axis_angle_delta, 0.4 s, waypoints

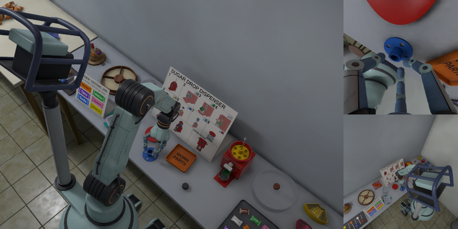R 260 51 43, -49 -6 -87, 20 -98 -4, 34, tips 0 -47 146, 12 7 148, -12 7 148. Base. Camera -220 -511 1324, 44 41 -80, 69 -72 1

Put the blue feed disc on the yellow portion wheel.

position: 0.0 0.2 -1.8; rotation: -0.28 -0.94 0.19 0.1; gripper: 2.6; index: -0.5 -0.3 -0.2; middle: 0.5 -0.3 -0.2
